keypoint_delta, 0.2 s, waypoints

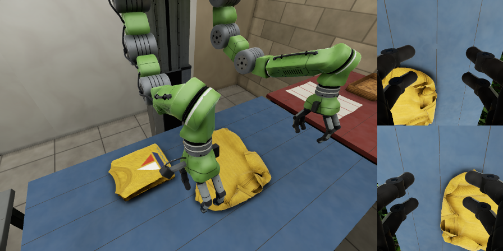R 43 424 210, 10 98 -18, -50 21 84, 59, tips 18 -38 146, 18 38 147, -18 37 146, -18 -38 147. L 462 425 445, 10 98 -18, 50 -21 -84, 60, tips 18 38 147, 18 -38 146, -18 -38 146, -18 38 146. Base. Camera 612, 2 67 74, 100 -2 0

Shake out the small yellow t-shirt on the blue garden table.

R500523500503499496498501504t500501500i500500500m500500500r500500500 L501523500501499496497501504t500500500i500500500m500500500r500500500
